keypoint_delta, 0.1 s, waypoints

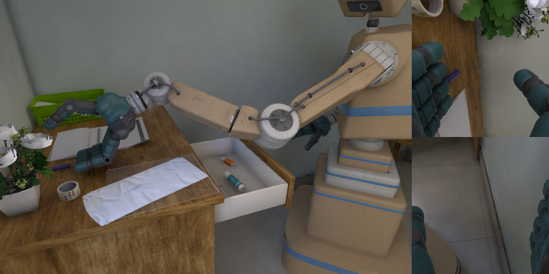R 513 658 1324, -85 50 -15, -20 -4 98, 156, tips 0 -96 181, 43 93 184, 14 93 184, -14 93 184, -43 93 184. L -353 300 604, -84 40 -36, -40 -91 -9, 95, tips 0 62 180, 43 -59 183, 14 -59 183, -14 -59 183, -43 -59 183. Camera 1137, -1 44 90, 100 2 0

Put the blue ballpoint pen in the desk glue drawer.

R500500500501499500501499500 L463499485498497499502505501t500501500i500500500m500500500r500500500l500500500
